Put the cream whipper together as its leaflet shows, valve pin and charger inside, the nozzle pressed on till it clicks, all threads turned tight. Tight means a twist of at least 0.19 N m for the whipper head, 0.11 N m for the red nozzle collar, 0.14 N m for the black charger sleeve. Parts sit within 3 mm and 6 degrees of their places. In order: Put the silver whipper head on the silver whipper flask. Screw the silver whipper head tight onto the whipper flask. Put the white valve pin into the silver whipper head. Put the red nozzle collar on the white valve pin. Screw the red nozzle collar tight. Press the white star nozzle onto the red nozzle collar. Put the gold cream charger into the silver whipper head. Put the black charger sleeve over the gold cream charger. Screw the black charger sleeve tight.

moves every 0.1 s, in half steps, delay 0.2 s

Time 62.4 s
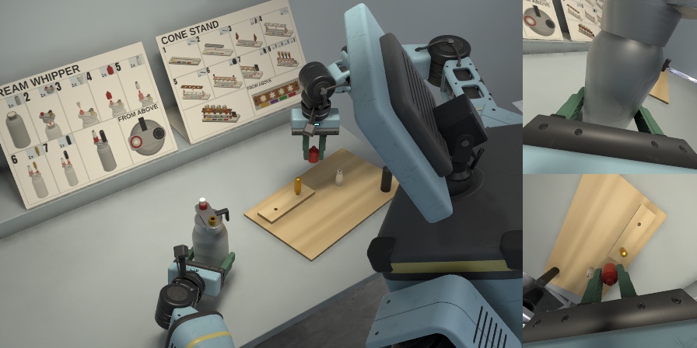C540 R519781591500600500400500493025e594723607 L461800530530523592595500469077e490782417

R413450418499432502500
R413450418501430503500
R414452416500426500500
R418454418500422500500
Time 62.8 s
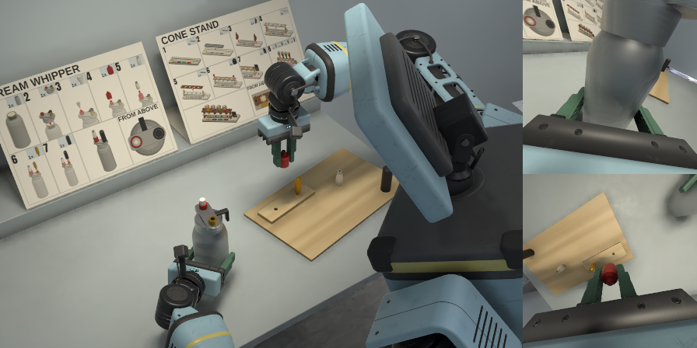C540 R500771573500600500417500445025e572717601 L461800530530524592595500469077e490782417

R425460426502418501500
R429466432501418503500e424484436
R424468427499436502500e425480426
R417470419500454500500
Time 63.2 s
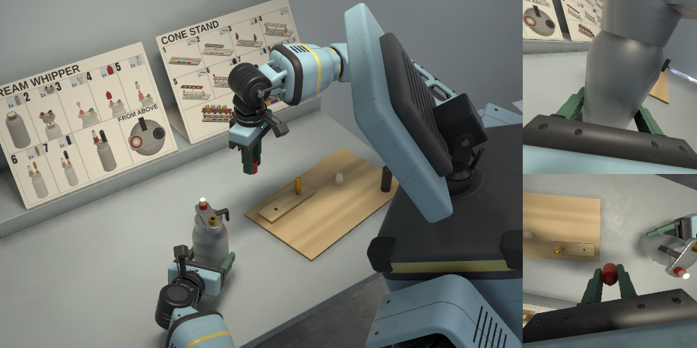C540 R483761556500600500460500408025e551713588 L461800530530523592595500469077e490782417

R418478422502462501500
R427490431501464503500
R453506455499472502500
R476518477499484502500
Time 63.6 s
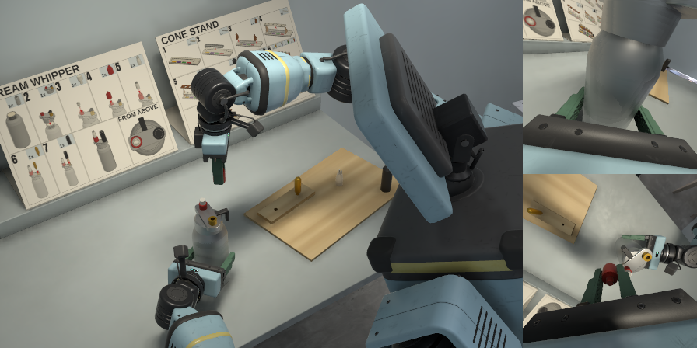C540 R465755540501600500499500400025e535710570 L461800530530523592595500469077e490782417

R491516496
hold
R500500500500500500500
hold
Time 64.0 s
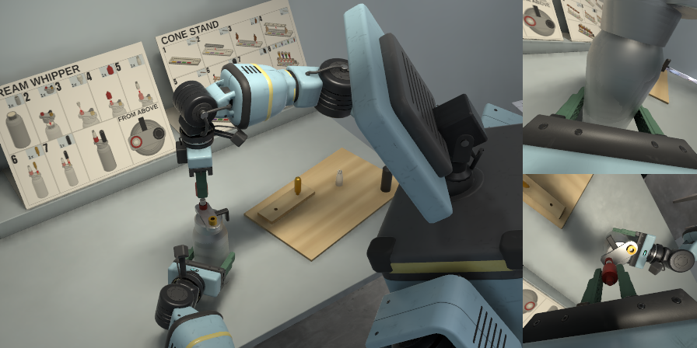C540 R458757533500600499513499401025e529711561 L461800530530524592595500469077e490782417

hold
hold
hold
hold
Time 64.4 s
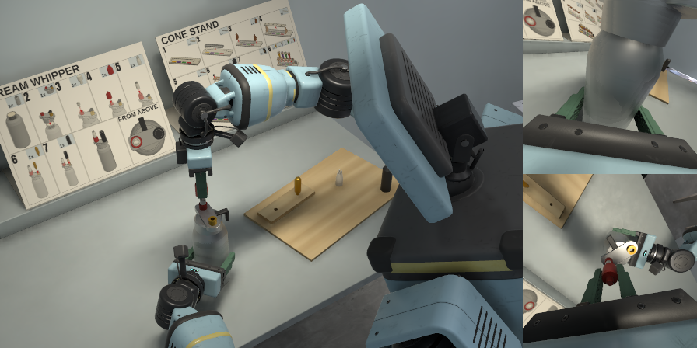C540 R458757533500600499513499401025e529711561 L461800530530524592595500469077e490782417

hold
R501510503
R502518505
R502522505
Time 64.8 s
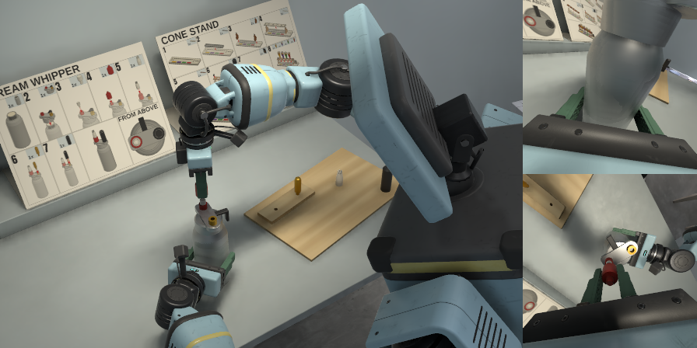C540 R458757533500600499513499401025e529711561 L461800530530524592595500469077e490782417

R501520503
R500522500
R500522500
R500520500
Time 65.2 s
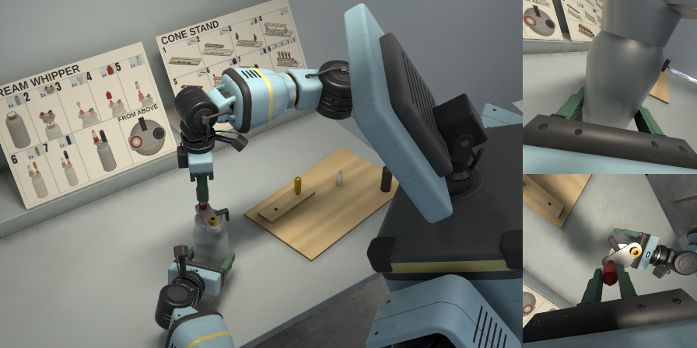C540 R458761534500600499513499401025e530713562 L461800530530524592595500469077e490782417

R500518500500508500500
R500516500500548500500
R501516498501592498500
R499516497501614498500
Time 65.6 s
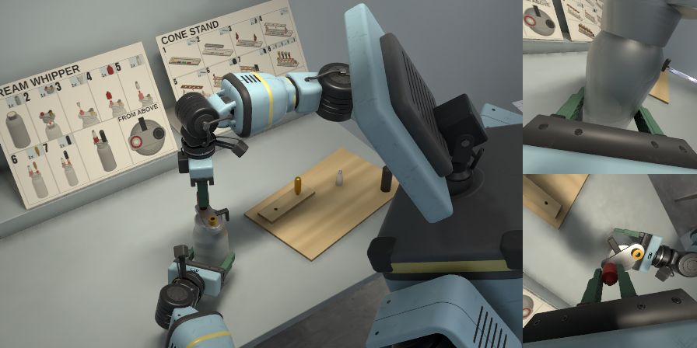C540 R458764534500600499511499401025e529715563 L461800530530524592595500469077e490782417

R495516496500620500500
R495516497500620500500e501496498
R496516498500620500500e501494498
R496516498500620500500e501494498
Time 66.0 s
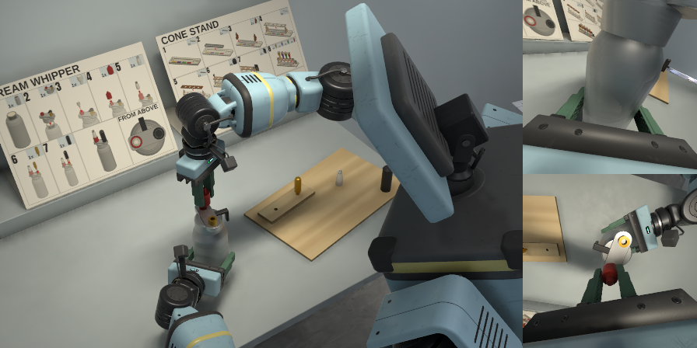C540 R459764534500600500440500420025e530714563 L461800530530524592595500469077e490782417

R496516500500620500500
R496516500500620500500
R496516500500620500500
R499516502498620499500
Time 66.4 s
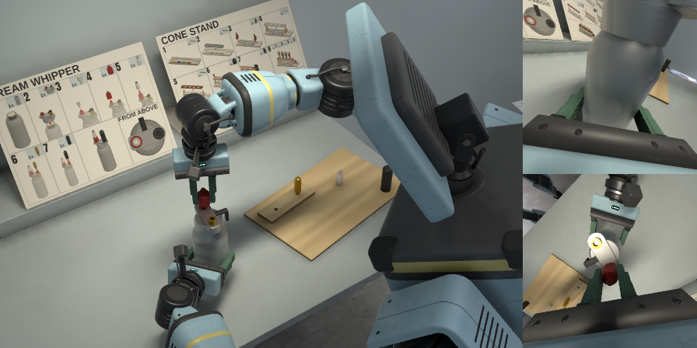C540 R459764534500600500400500494025e530712562 L461800530530524592595500469077e490781417

R501514503498620499500
R500506500498618499500
R500506500498618499500
R500504500498618499500
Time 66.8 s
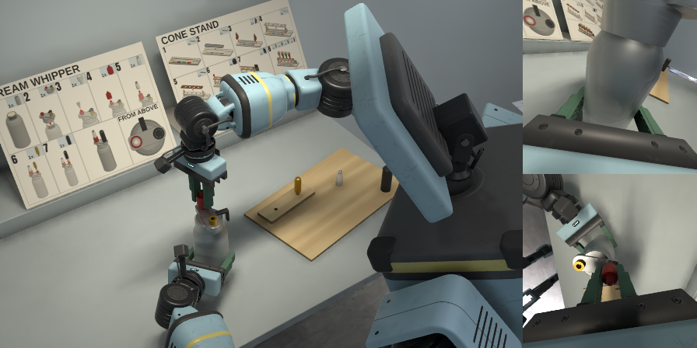C540 R458765534500600500432499573025e530711562 L461800530530524592595500469077e490781417

R500504500498620499500e502488496
R500504500498620499500
R500504500498620499500
R500504500497618501500
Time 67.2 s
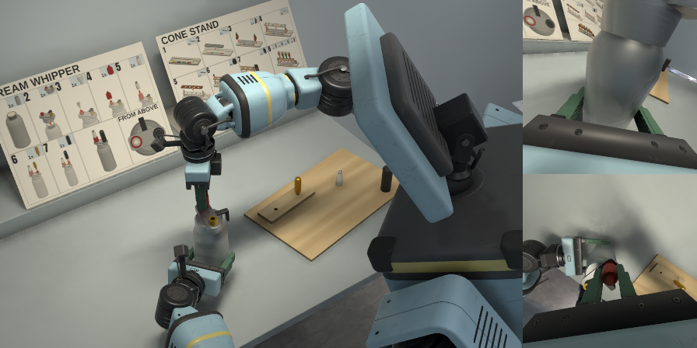C540 R458765534500600501512499599025e530710561 L461800530530524592595500469077e490781417

R500504500497620501500
R500504500497620501500
R500504500497620501500
R500504500497618501500e503486499
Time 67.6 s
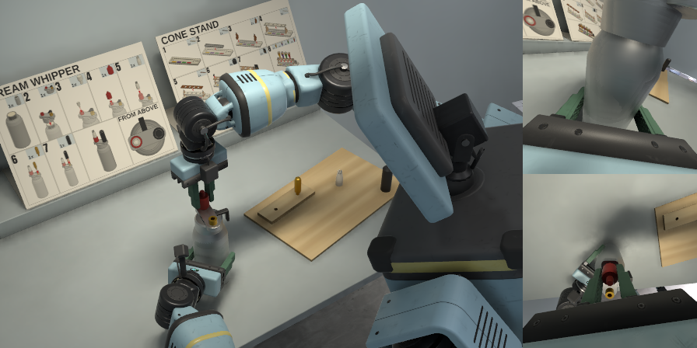C540 R458765534501600501584499554025e530708560 L461800530530524592595500469077e490781417

R500504500497620501500
R500504500497620501500
R499504502499610502500
R499504502499570502500
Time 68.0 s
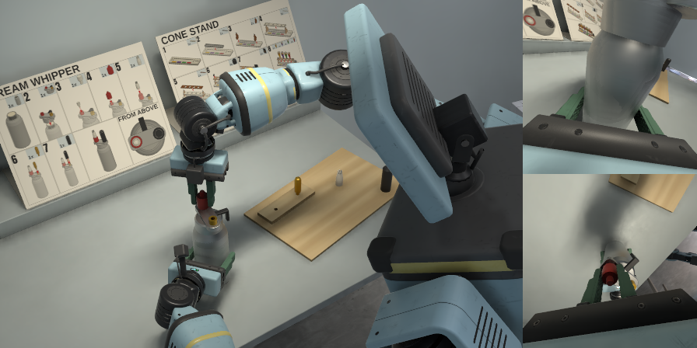C540 R458766534501600500595499470025e530705559 L461800530530524592595500469077e489782417

R499504502499528502500
hold
hold
R500500500500500500500
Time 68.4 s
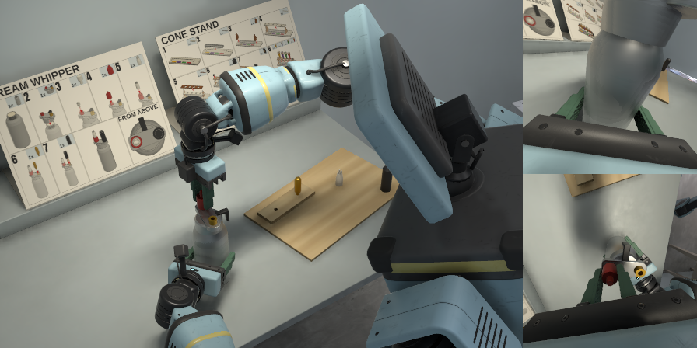C540 R458766534501600500567499426025e530704559 L461800530530524592595500469077e490782417

hold
hold
hold
R499500502500500500512
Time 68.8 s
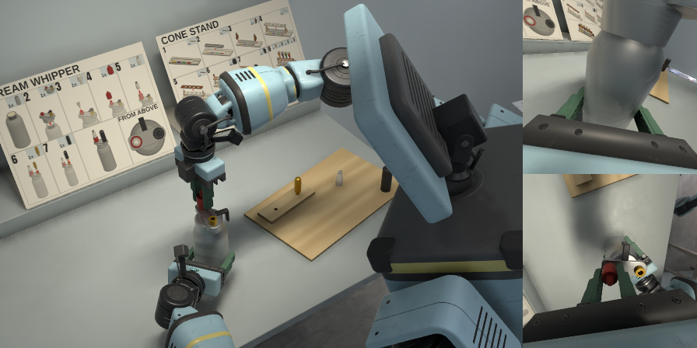C540 R458766534501600500567499426025e530704559 L461800530530524592595500469077e490782417

hold
R500500500
hold
R500500500500496500500
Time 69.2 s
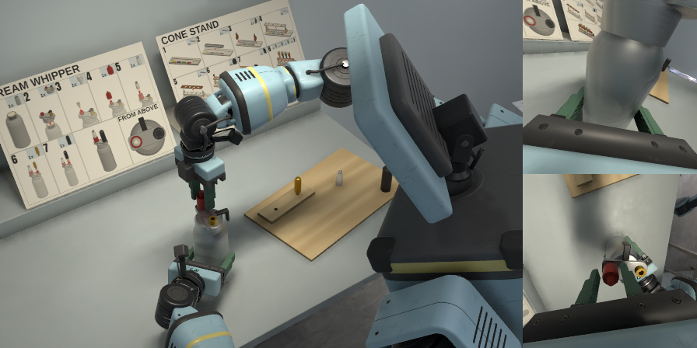C540 R458766534501600500567499426037e530704558 L461800530530524592595500469077e490782417

R500502500499458502500
R500504500499412502500
R499504502502386501500
R498502499502380501500
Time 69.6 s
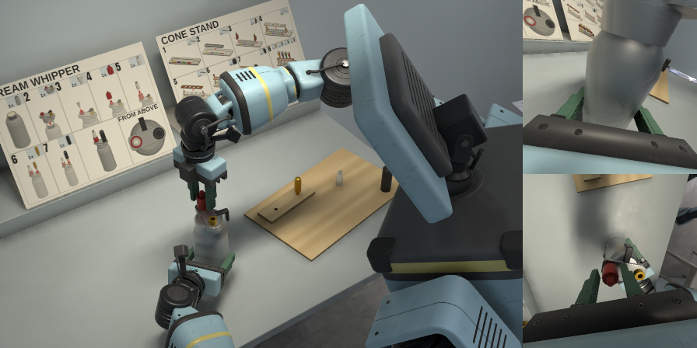C540 R458766534500600499581500441037e530704559 L461800530530524592595500469077e490782417

R498500499500378500500
R500500500500380500500
R500500500502378501500
R501502498502378501500
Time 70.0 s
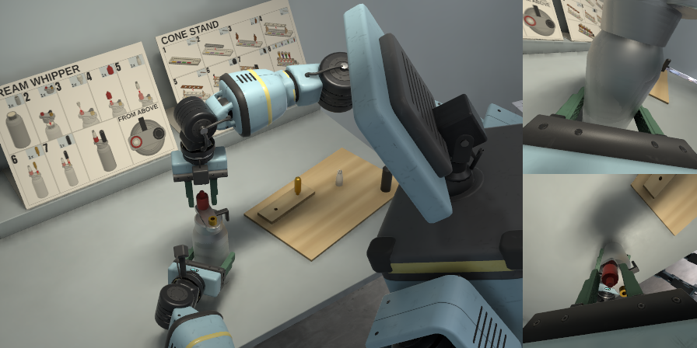C540 R458766534501600500597500525037e530707560 L461800530530524592595500469077e490782417

R499500497502380501500
R501500498500378500500e501506503
R500500500500378500500
R500500500502380501500
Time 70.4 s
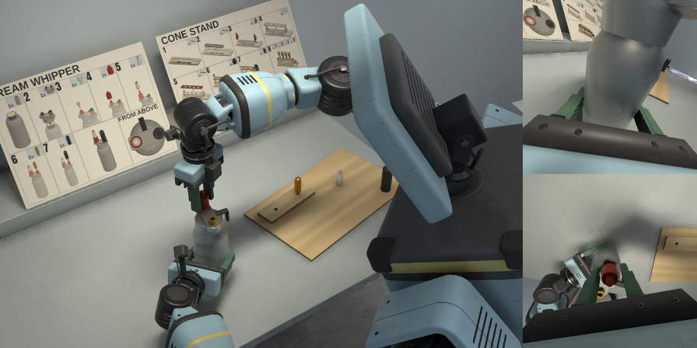C540 R458766534500600500541499591037e530710561 L461800530530524592595500469077e490782417

R500500500502380501500
R500500500500378500500
R503500499500378500500
R502502501502378501500
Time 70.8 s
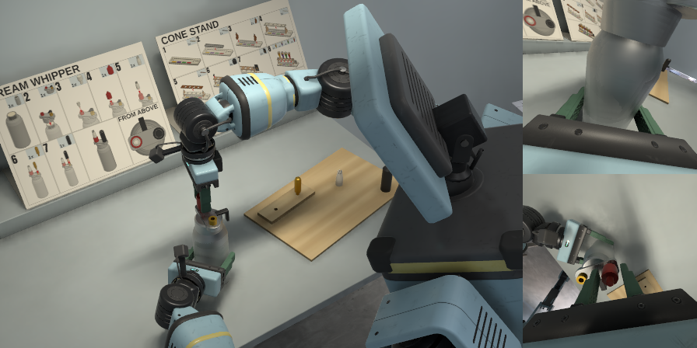C540 R458766534500600500444500583037e529712561 L461800530530524592595500469077e490782417

R500500500502378501500e503504504
R500500500500380500500
R500500500500382500500
R502500501500384500500
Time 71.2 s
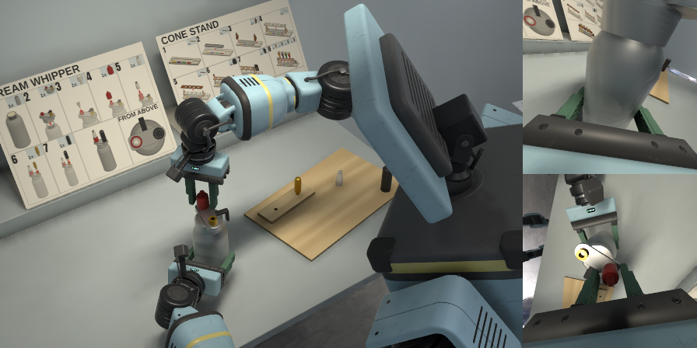C540 R458766534500600501402500519037e529713562 L461800530530524592595500469077e490782417

R502500501500400500500
R500500500502422501463
R500500500502452501500
hold
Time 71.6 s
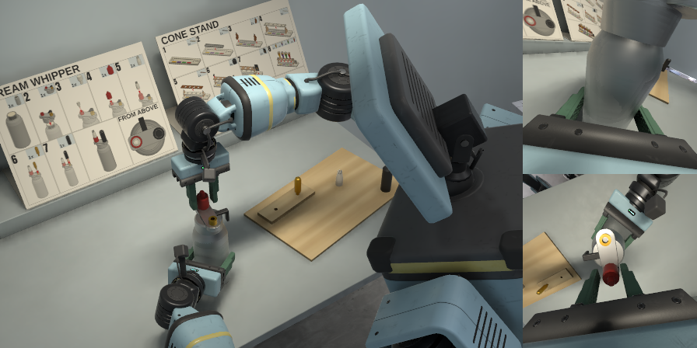C540 R458766534500600500420500439033e529715563 L461800530530524592595500469077e490782417

hold
hold
R502500501498534499500
R500500500498580499500e501490498
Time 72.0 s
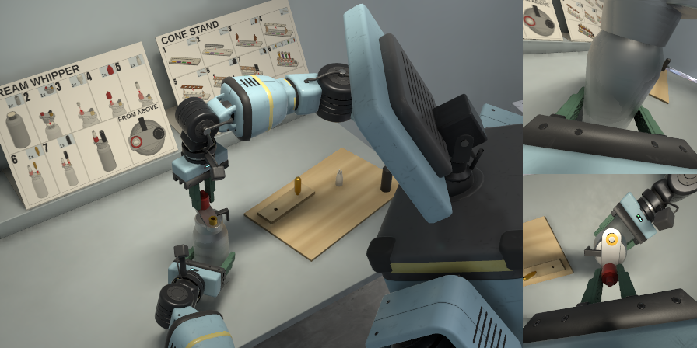C540 R458766534499600500426500433025e529715563 L461800530530524592595500469077e490782417

R501500498498610499500
R501500498498620499500
R501500498498622499500
R499500497498622499500
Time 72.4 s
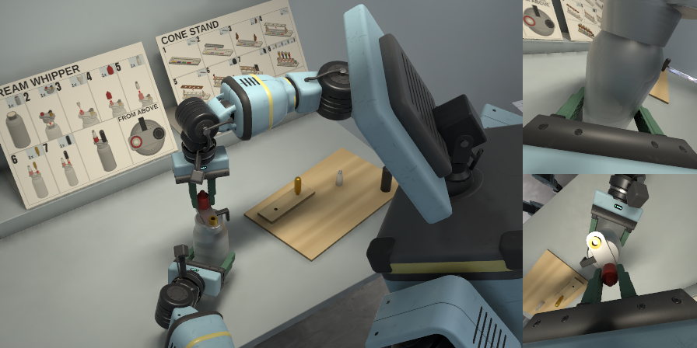C540 R458766534499600501401499486025e530714563 L461800530530524592595500469077e489782417

R499500497498622499500
R500500500497622501500
R500500500497600501500e503486499
R500500500497568501500
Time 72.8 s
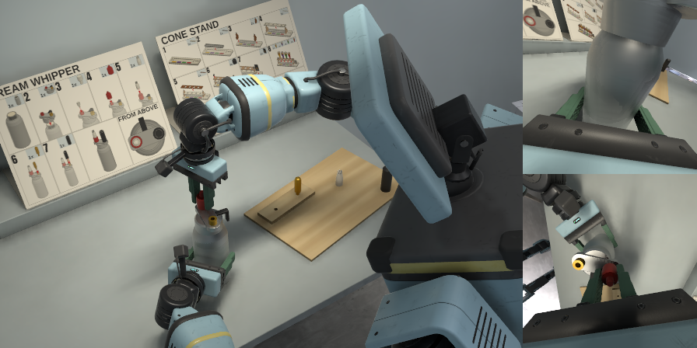C540 R458766534500600501428499569025e529713561 L461800530530524592595500469077e490782417

R498500499497548501500
R498500499499540502500
R500500500499540502500
R500500500497540501500
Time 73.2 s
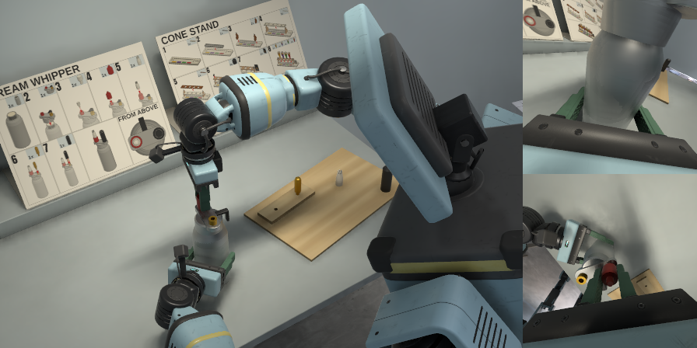C540 R458766534501600501470499595025e529711561 L461800530530524592595500469077e490782417

R498500499497558501500
R498500499499588502500
R498500499497612501500
R499500502497620501500
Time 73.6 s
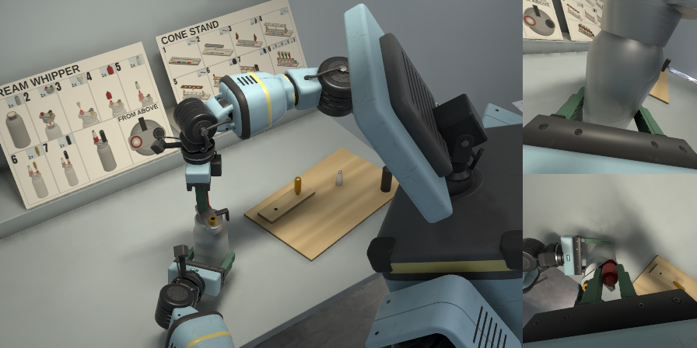C540 R458766534501600501508499600025e529710561 L461800530530524592595500469077e490782417

R499500502497620501500
R499500502499622502500
R499500502499622502500
R499500502499622502500
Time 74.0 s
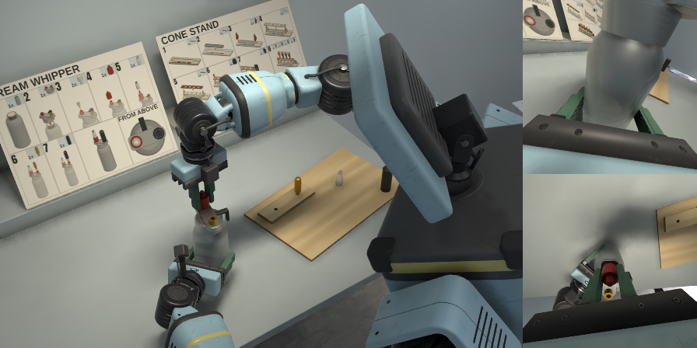C540 R458766534501600500582499558025e530709560 L461800530530524592595500469077e490782417

R499500502499620502500e502482496
R499500502499622502500
R500500500499610502500
R499500502499586502500
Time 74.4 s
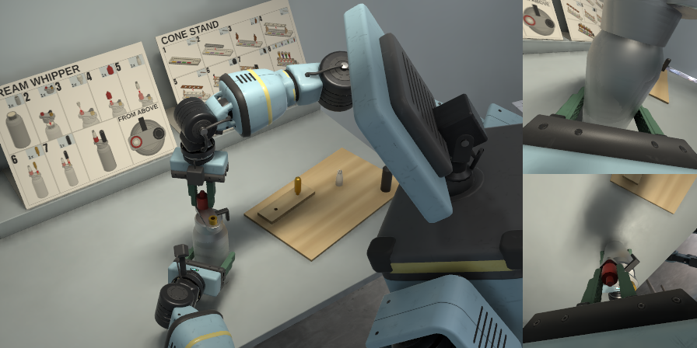C540 R458766534501600500596499472025e530707560 L461800530530524592595500469077e489782417

R499500502499554502500
R499500502500526500500
hold
hold
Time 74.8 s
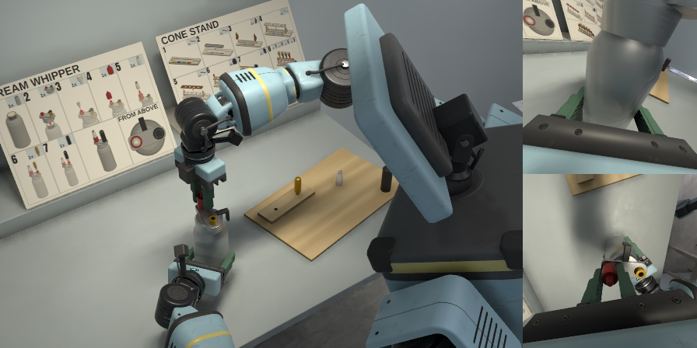C540 R458766534501600500567499426025e530704559 L461800530530524592595500469077e489782417

hold
R501500503499498502512
hold
R500500500
hold
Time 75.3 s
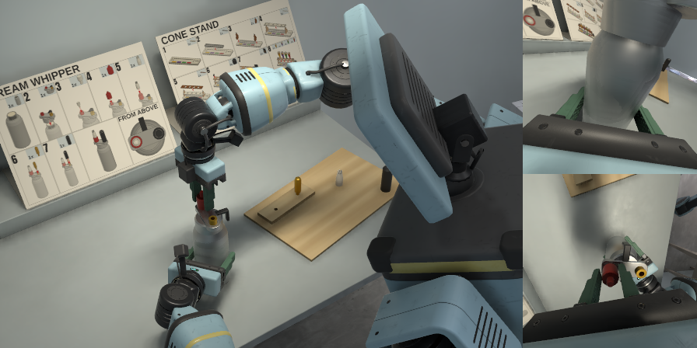C540 R458767534500600499567499426037e530704559 L461800530530524592595500469077e489782417

R499500497502474501500
R498500499502426501500
R500500500502390501500
R500500500500380500500
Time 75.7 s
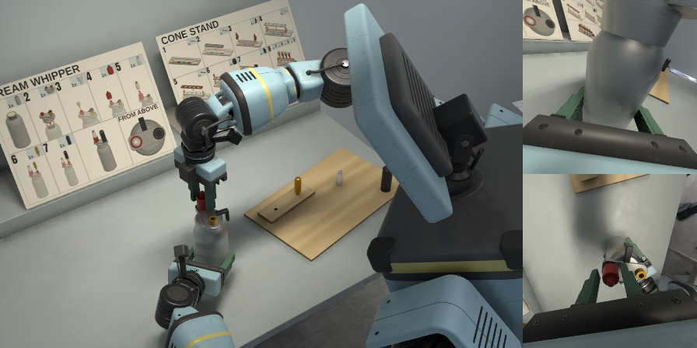C540 R458766534500600500577500436037e531705560 L461800530530524592595500469077e490782417

R500500500500378500500
R498500499502378501500
R499500497502378501500
R501500498502380501500
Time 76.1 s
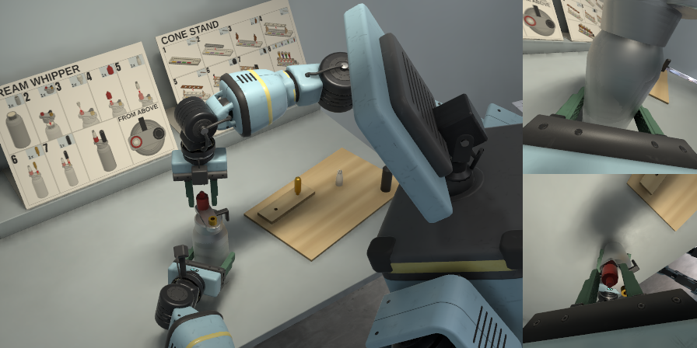C540 R458766534500600499598500519037e530708560 L461800530530524592595500469077e490782417

R500500500502380501500e499506502
R500502500502378501500
R500502500502378501500
R500500500500378500500
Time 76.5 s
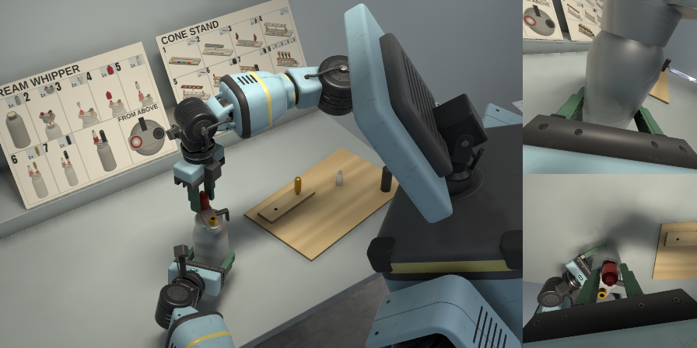C540 R458766534500600500547500588037e530710561 L461800530530524592595500469077e490782417

R501498498500378500500
R501500498502378501500
R503502499502378501500e501500503
R502500501500378500500
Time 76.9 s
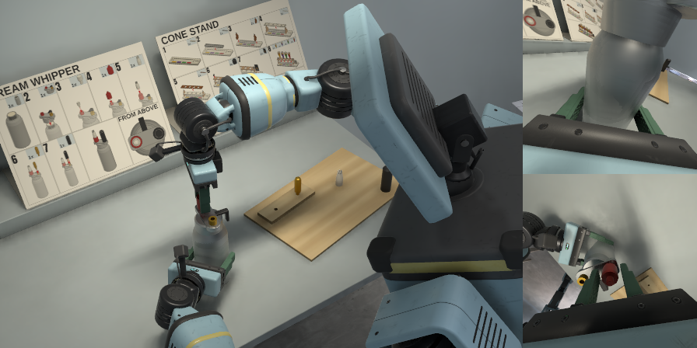C540 R458766534500600500460500592037e529712562 L461800530530524592595500469077e490782417

R500498500500380500500
R500500500502378501500
R502500501502380501500
R502500501502382501500
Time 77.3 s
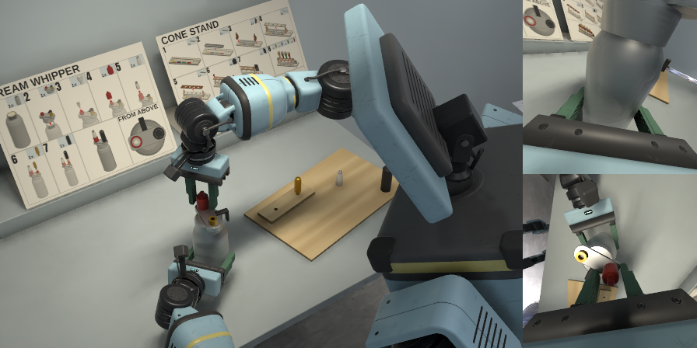C540 R458766534500600500403500526037e529713562 L461800530530524592595500469077e490782417

R500500500500394500500
R500500500500416500500
R499500502500444500463
R499500502500474500500
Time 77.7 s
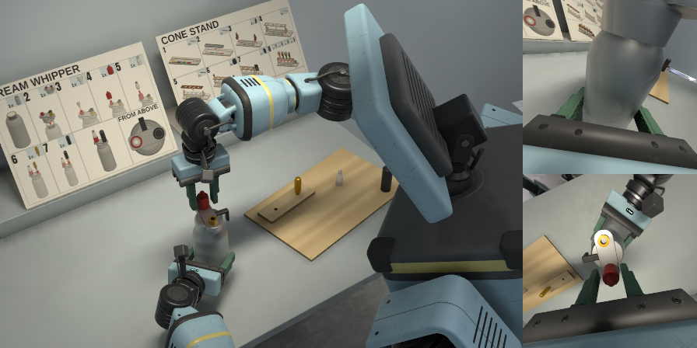C540 R458766534500600500415500447037e530715563 L461800530530524592595500469077e490782417

R500500500
hold
R502500501500522500500
R500502500500566500500
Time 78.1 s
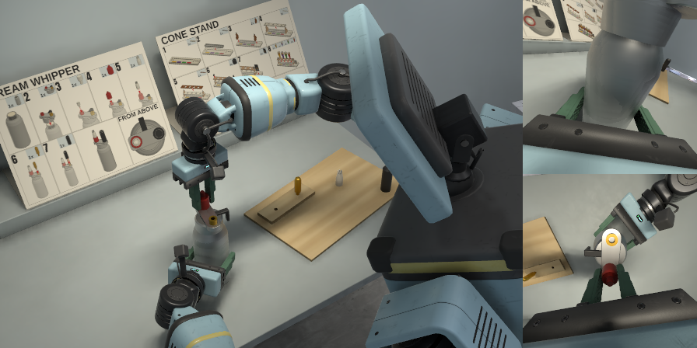C540 R458766534500600500426499433025e529715563 L461800530530524592595500469077e490782417

R500502500500602500500
R501502498498618499500e499490497
R501502498498608499500
R501500498498578499500
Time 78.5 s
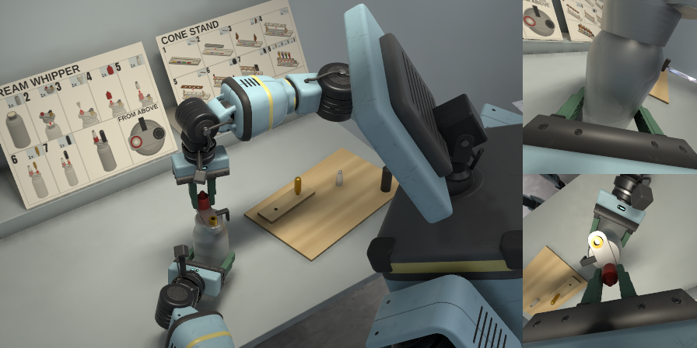C540 R458766534499600500400499491025e529714563 L461800530530524592595500469077e490782417

R500500500498552499500
R500500500498542499500
R501500498498540499500
R501500498500538500500
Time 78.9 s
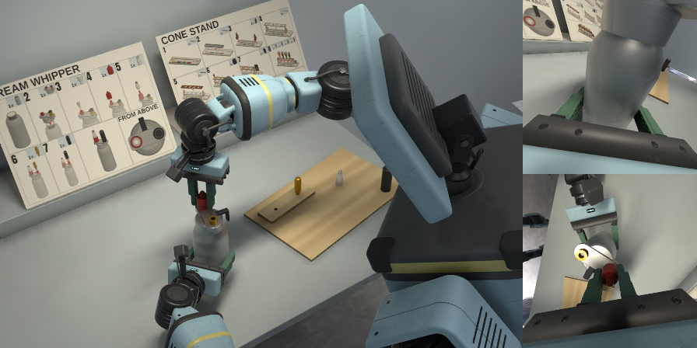C540 R458766534500600501406500533025e529713562 L461800530530524592595500469077e490782417

R501500498498548499500
R500500500498580499500
R500500500497608501500
R500500500497620501500e501486498
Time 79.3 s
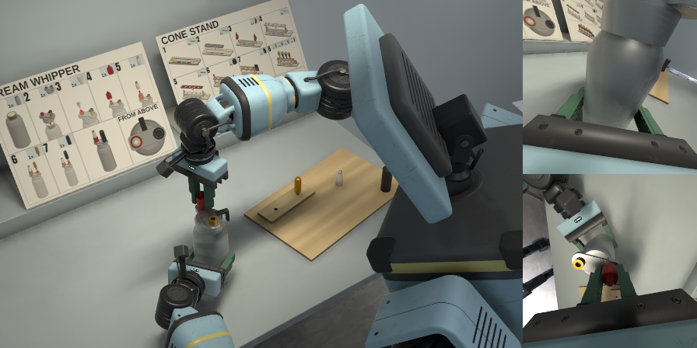C540 R458766534500600501423500564025e529713562 L461800530530523592595500469077e490782417

R500500500497612501500
R498500499498582499500
R498500499498554499500
R500500500499542502500
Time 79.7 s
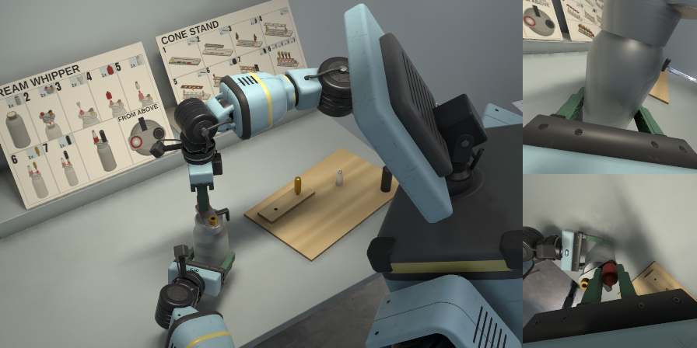C540 R458766534500600501494499600025e530711561 L461800530530524592595500469077e490782417

R500500500499540502500
R500500500497538501500
R498500499497546501500
R498500499499576502500
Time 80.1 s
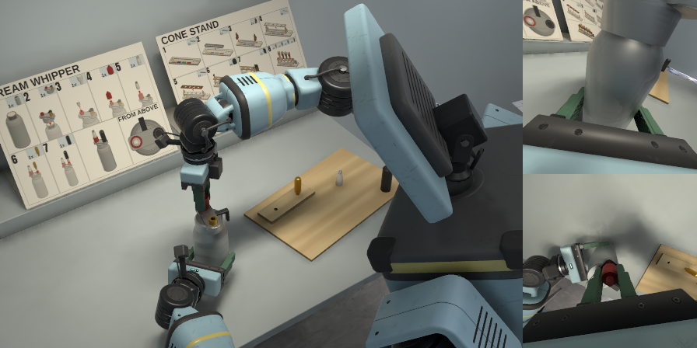C540 R458767534501600501525499597025e529710561 L461800530530523592595500469077e490782417

R500500500499606502500
R499500502497618501500
R499500502497614501500
R500500500499586502500
